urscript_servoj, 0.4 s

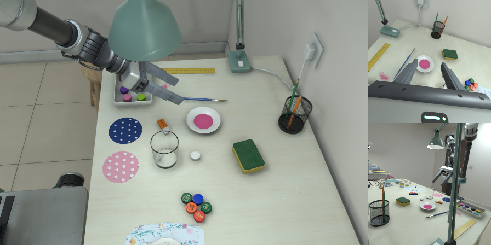R joints -12 35 30 114 70 -42 119, 590 268 175, 77 1 -64, 9 -99 10, 73. Torso joints 144. Camera 561 -365 824, 5 62 -78, 100 -8 0
servoj([-0.2040, 0.6083, 0.5291, 1.9839, 1.2268, -0.7257, 2.0784])
rq_move(110)
set_torso([0.144])

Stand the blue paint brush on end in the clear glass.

servoj([-0.4409, 0.8777, 0.5152, 1.5540, 1.4799, -0.9370, 1.9665])
rq_move(188)
